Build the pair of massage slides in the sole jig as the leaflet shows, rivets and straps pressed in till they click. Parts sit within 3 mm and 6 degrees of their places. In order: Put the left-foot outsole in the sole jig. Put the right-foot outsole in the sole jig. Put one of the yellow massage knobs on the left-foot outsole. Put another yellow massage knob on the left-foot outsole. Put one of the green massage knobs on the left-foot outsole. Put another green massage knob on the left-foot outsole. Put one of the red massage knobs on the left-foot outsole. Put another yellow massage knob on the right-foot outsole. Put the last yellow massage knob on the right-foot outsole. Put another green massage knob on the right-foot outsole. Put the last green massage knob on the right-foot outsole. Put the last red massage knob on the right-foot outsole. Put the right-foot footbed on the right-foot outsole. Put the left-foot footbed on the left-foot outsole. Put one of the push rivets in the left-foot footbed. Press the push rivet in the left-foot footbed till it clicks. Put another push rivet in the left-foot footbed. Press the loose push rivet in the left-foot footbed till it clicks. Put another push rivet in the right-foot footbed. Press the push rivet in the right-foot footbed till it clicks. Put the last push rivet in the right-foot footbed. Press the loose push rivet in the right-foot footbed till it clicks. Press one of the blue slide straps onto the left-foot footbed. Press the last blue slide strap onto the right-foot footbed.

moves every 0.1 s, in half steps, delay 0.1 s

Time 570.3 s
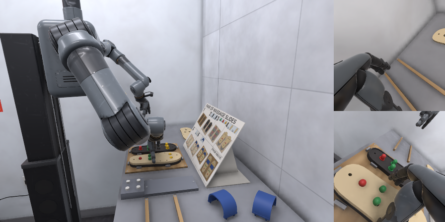C514 R480608463499600503487497599096t517487622i529607623m506607625r487540567e474535355 L462578555500600500486500401096t517512622i529394624m506393625r487460567e406469565

R520438428498492499500
R524448414498490499500
R527456407497488501500
R526462404497488501500
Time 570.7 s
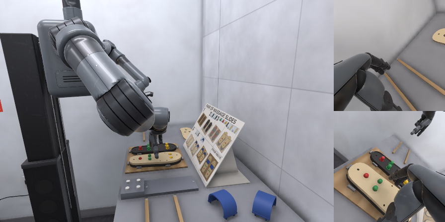C514 R484595446500600502480498598096t517487622i529607623m506607625r487540567e478521341 L462578555500600500486500401096t517512622i529394624m506393625r487460567e406469565

R526464404497488501500
R529464403497488501500
R529464402497488501500
R529464402497488501500
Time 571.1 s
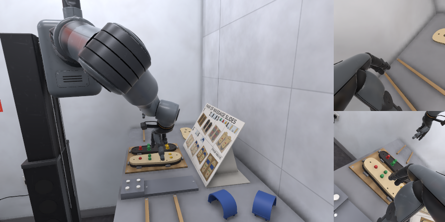C514 R490586425500600501472499596096t517487622i529607623m506607625r487540567e478498329 L462578555500600500486500401096t517512622i529394624m506393625r487460567e406469565

R528470405498488499500
R526478415498490499500
R521498437497492501500
R512516462
